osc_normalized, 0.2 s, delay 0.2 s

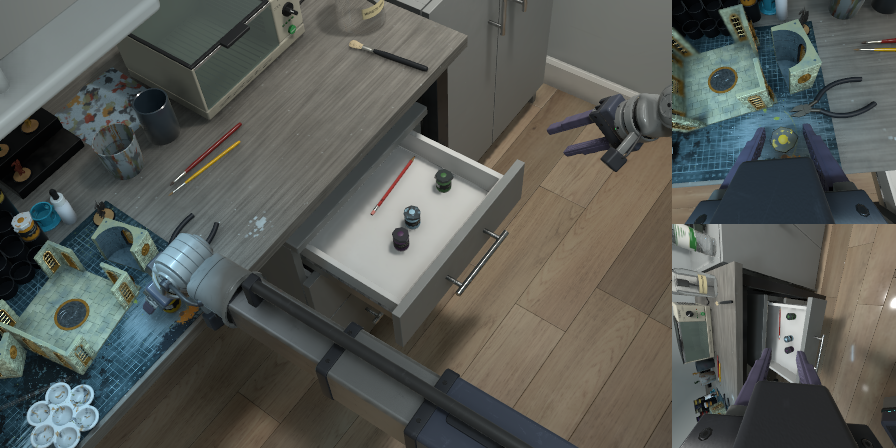R 717 56 322, 49 49 -72, -50 -51 -70, 36. L 569 719 291, 38 37 -85, 70 -71 0, 54. Camera -120 398 1356, 58 3 -81, -11 -99 -12

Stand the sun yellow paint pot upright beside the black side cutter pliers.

[0.000, 0.000, 0.000, 0.000, 0.000, 0.000, 0.11, -0.116, -0.114, 0.099, 0.110, -0.113, 0.000, -0.75]
